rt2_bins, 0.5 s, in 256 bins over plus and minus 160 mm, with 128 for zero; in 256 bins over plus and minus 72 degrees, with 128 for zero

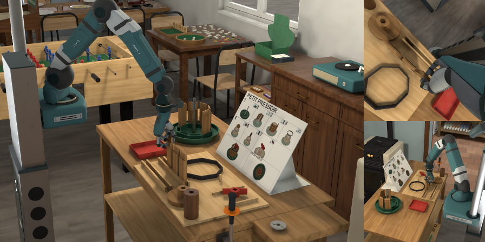R 429 -294 999, 60 2 -80, -80 -3 -60, 0, tips 16 51 116, 16 76 108, 5 39 64. Base. Camera -367 -2143 1882, 38 85 -37, 91 -41 0

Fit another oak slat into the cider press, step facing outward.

0 130 131 228 128 128 134 255 126 131 127 128 128 128 130 131 128 128 128 128
